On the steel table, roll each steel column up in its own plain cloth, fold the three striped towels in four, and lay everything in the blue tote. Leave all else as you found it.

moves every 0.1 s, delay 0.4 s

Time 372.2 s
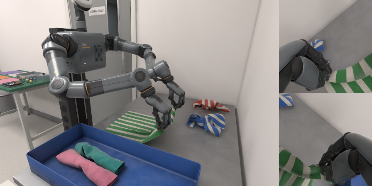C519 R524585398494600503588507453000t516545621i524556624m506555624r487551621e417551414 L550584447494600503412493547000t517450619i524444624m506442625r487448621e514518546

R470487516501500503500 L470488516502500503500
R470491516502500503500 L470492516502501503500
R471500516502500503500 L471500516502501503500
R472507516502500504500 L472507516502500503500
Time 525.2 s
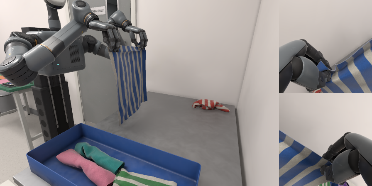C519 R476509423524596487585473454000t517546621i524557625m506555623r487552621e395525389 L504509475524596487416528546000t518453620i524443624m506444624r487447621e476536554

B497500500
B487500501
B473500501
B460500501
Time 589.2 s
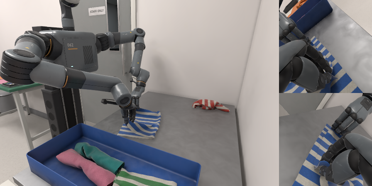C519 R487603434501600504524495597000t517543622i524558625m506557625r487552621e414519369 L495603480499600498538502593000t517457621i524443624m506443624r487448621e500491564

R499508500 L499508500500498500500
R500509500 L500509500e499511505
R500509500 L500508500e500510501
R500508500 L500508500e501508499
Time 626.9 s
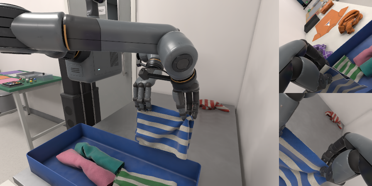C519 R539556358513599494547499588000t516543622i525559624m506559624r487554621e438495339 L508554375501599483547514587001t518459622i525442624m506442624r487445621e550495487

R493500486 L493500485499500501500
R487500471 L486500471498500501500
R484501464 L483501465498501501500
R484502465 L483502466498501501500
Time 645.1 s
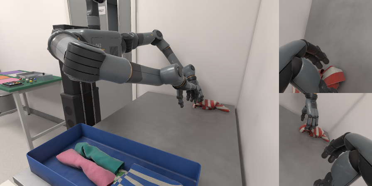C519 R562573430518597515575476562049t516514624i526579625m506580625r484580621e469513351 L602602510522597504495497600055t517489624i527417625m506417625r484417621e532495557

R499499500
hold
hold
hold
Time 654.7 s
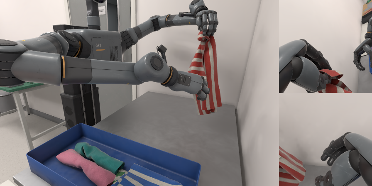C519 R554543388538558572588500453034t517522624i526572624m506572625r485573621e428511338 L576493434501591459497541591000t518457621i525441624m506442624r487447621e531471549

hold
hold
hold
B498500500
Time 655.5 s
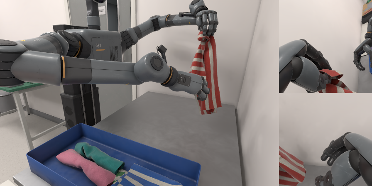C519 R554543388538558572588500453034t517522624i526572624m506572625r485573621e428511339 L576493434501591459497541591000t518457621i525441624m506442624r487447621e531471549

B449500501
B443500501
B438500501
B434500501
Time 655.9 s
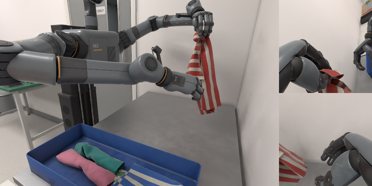C519 R546544393538558572588501453034t517522624i526572624m506572625r485573621e417511345 L568494439501591460497540591000t518457621i525441624m506442624r487447621e519471555

B434500501
B435500501
B438500501
B443500501
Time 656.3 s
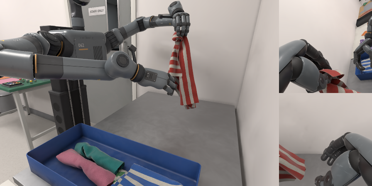C519 R523544405538558572588500453034t517522624i526572624m506572625r485573621e394511357 L545493451501591459497541591000t518457621i525441624m506442624r487447621e496471567

B451500500
B460500500
B470500500
B481500500
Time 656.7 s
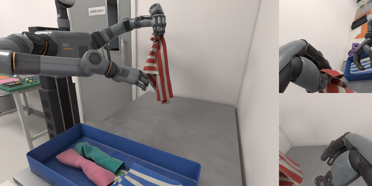C519 R501543417538558572588500453034t517522624i526572624m506572625r485573621e376511367 L523493463502591459497541591000t518457621i525441624m506442624r487447621e477471577

hold
hold
hold
hold
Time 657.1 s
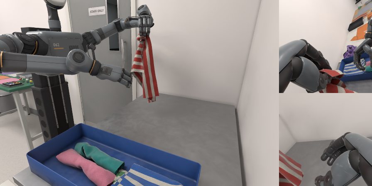C519 R485543426538558572588500453034t517521624i526572624m506572625r485573621e360511375 L506493472502591459497541591000t518457621i525441624m506442624r487447621e461471586

hold
hold
hold
hold
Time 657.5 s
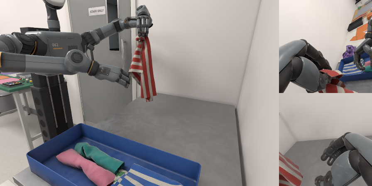C519 R484544426538558572588500453034t517522624i526572624m506572625r485573621e358511376 L506493472501591459496541591000t518457621i525441624m506442624r487447621e460471587

hold
hold
hold
hold
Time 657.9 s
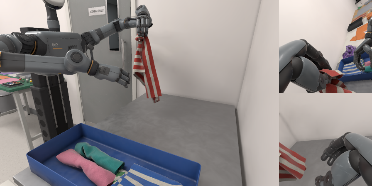C519 R484543426538558572588500453034t517521624i526572624m506572625r485573621e358511376 L505493473501591459497541591000t518457621i525441624m506442624r487447621e460471587

hold
hold
hold
hold
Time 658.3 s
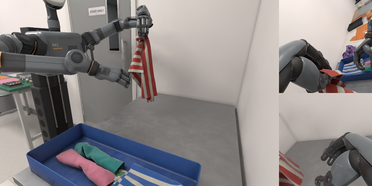C519 R484543426538558572588500453034t517521624i526572624m506572625r485573621e358511376 L505493472501591459497541591000t518457621i525441624m506442624r487447621e460471587

hold
hold
hold
hold
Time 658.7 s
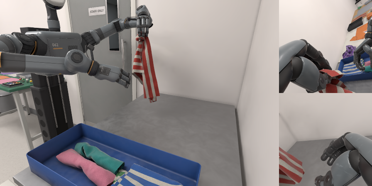C519 R484543426538558572588500453034t517521624i526572624m506572625r485573621e358511376 L506493472501591459497541591000t518457621i525441624m506442624r487447621e460471587

hold
hold
hold
hold
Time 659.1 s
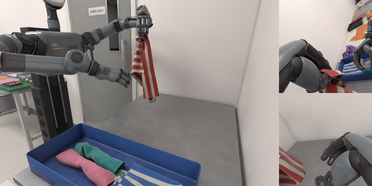C519 R484543426538558572588500453034t517521624i526572624m506572625r485573621e358511376 L505493472501591459497541591000t518457621i525441624m506442624r487447621e460471587

hold
hold
hold
hold
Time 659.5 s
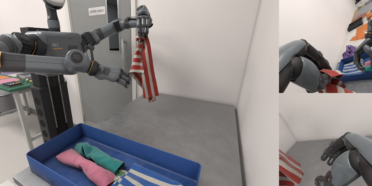C519 R484543426538558572588500453034t517521624i526572624m506572625r485573621e358511376 L505493472501591459497541591000t518457621i525441624m506442624r487447621e460471587

hold
hold
hold
hold
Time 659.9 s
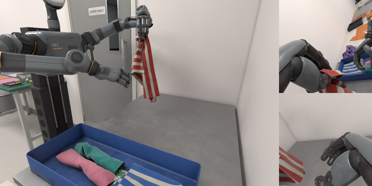C519 R484543426538558572588500453034t517521624i526572624m506572625r485573621e358511376 L506493472501591459497541591000t518457621i525441624m506442624r487447621e460471587

hold
hold
hold
hold
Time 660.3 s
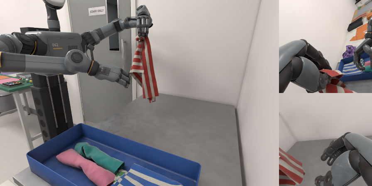C519 R484543426538558572588500453034t517521624i526572624m506572625r485573621e358511376 L506493472501591459497541591000t518457621i525441624m506442624r487447621e460471587

hold
hold
hold
hold
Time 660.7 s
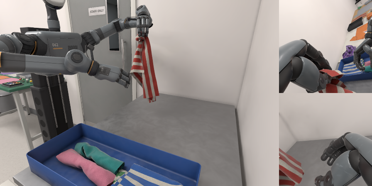C519 R484543426538558572588500453034t517521624i526572624m506572625r485573621e358511376 L506493472501591459497541591000t518457621i525441624m506442624r487447621e460471587

hold
hold
hold
hold
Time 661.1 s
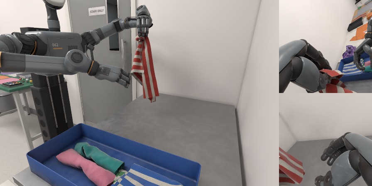C519 R484543426538558572588500453034t517521624i526572624m506572625r485573621e358511376 L506493472501591459497541591000t518457621i525441624m506442624r487447621e460471587

hold
hold
hold
hold
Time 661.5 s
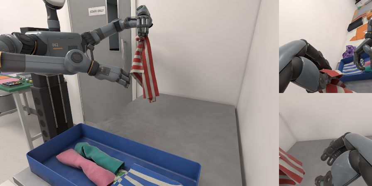C519 R484543426538558572588500453034t517521624i526572624m506572625r485573621e358511376 L506493472501591459497541591000t518457621i525441624m506442624r487447621e460471587

hold
hold
hold
hold
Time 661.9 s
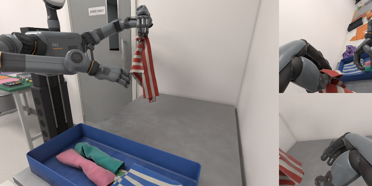C519 R484543426538558572588500453034t517521624i526572624m506572625r485573621e358511376 L506493472501591459497541591000t518457621i525441624m506442624r487447621e460471587

hold
hold
hold
hold
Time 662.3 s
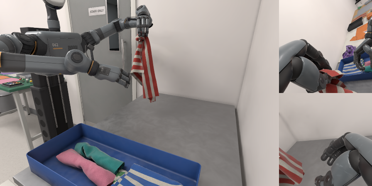C519 R484543426538558572588500453034t517521624i526572624m506572625r485573621e358511376 L506493472501591459497541591000t518457621i525441624m506442624r487447621e460471587

hold
hold
hold
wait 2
R501499502501499500500 L500500500500504500500
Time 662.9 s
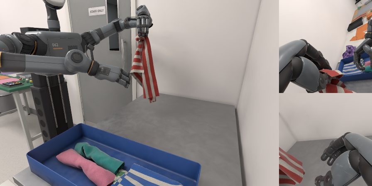C519 R484543426538558572588500453034t517521624i526572624m506572625r485573621e358511376 L506493472501591459497541591000t518457621i525441624m506442624r487447621e460471587

R502499505r500499500 L500500500500508500500
R503498506501499499500 L500500500501509500500
R503498505501498499500 L500501501501509500500
R502498505502498499500 L499499501500509500500
R502498506t500501500i500501500 L499499500500509500500
R502498506501499499500i500499500 L499500500500509500500
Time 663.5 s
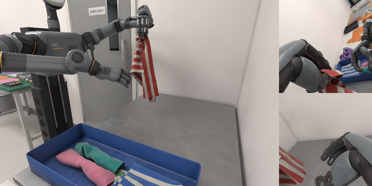C519 R485543428537557574589500454034t517521624i526572624m506572625r485572621e359512376 L505493473498592460505540591000t518457621i525441624m506442624r487447621e461471585

R502498505501498499500 L500500500500509500500
R502499505502498500500 L500500500500509499500
R502498506502498500500i500501500 L499500500500509499500
R502498506501498499500i500500501m500499500 L499500500501509500500
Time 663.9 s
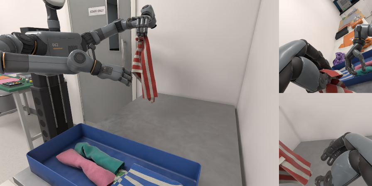C519 R486542430537555575590500456034t517522624i526573624m506572625r485572621e360512376 L505493473493592461516540590000t518457621i525441624m506442624r487447621e463472582

R502498505501499499500 L499500501501509500500
R503499505501499499500i500499500 L499500500500509500500
R503499505501498499500r500499500 L500500500500509500500
R502498505502498500500 L500499500501509500500
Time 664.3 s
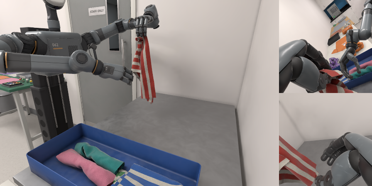C519 R487541433535553578591501459033t517522624i526572624m506572625r485572621e362512376 L505493473488592462528540587000t518457621i525441624m506442624r487447621e466472579

R502498506502499500500 L499499500501509500500
R502498506501499499500 L499500500500509500500
R502498506501498499500t500501500 L499500500500509500500
R502498505502498499500 L499500500501509500500
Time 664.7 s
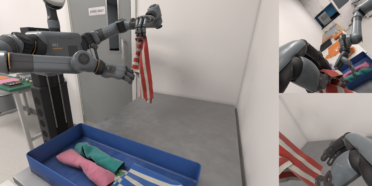C519 R488541435533551579592500461032t517522624i526571625m506571625r485571621e364513376 L504493473483592464540539583000t518457621i525441624m506442624r487447621e469473574

R502498505 L500500500501509499500
R502499505501499500500 L500500500500509500500
R502498506501498499500t500501500 L499500500500509500500
R503498506502498499500i500499500m500499500 L499500500501509500500
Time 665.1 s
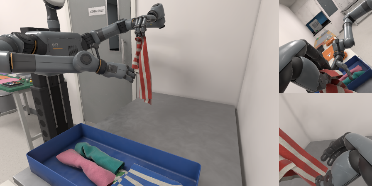C519 R489540437532549581593500463032t517523624i526571625m506571625r485571621e366513377 L504493473479592467551539577000t518457621i525441624m506442624r487447621e471473569

R503498505 L499500500501509500500
R502498505501498500500 L499500500500510500500
R502498505501498499500r500499500 L499500500500510500500
R502498505501499499500 L499500500501509499500
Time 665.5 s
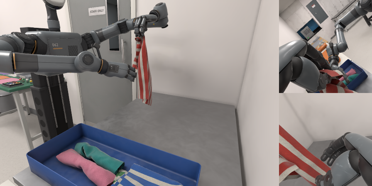C519 R490539440531547583594500465031t517523624i526571625m506571625r485571621e367513377 L503493473475592471561538569000t518457621i525441624m506442624r487447621e474474563

R502499506502499499500 L499499500501508499500e501498486
L499499500500505500500
R500499501500499500500 L499500500500502500500
hold
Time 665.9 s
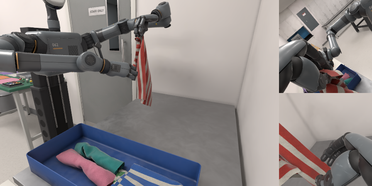C519 R491538442529545585595500468030t517524624i526570625m506570625r485570621e370513377 L503493474471593476572538559000t518457621i525441624m506442624r487447621e476475555

hold
hold
hold
hold
